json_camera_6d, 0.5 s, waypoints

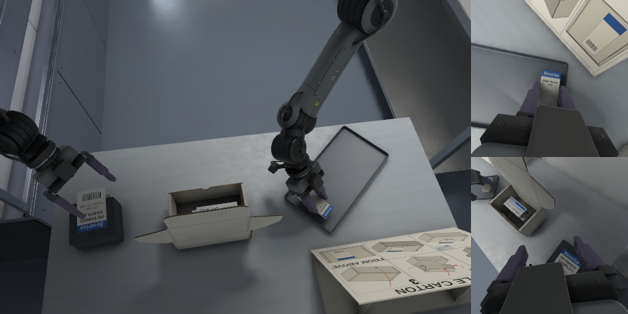R -324 87 771, 55 65 53, -52 76 -39, 94. L 230 126 946, 47 71 53, -64 68 -35, 39. Base. Camera 1792, 0 -45 -89
{"right": {"position": [-0.324, 0.087, 0.771], "rotation": [0.660, 0.062, -0.749, -0.516, 0.762, -0.392], "gripper": 0.094}, "left": {"position": [0.230, 0.126, 0.946], "rotation": [0.608, 0.173, -0.775, -0.642, 0.682, -0.351], "gripper": 0.039}, "base": [0.000, 0.000, 0.000]}

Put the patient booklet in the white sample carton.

{"right": {"position": [-0.324, 0.087, 0.771], "rotation": [0.661, 0.059, -0.748, -0.515, 0.761, -0.394], "gripper": 0.094}, "left": {"position": [0.186, 0.076, 0.879], "rotation": [0.251, 0.395, -0.884, -0.948, 0.283, -0.143], "gripper": 0.032}, "base": [0.000, 0.000, 0.000]}
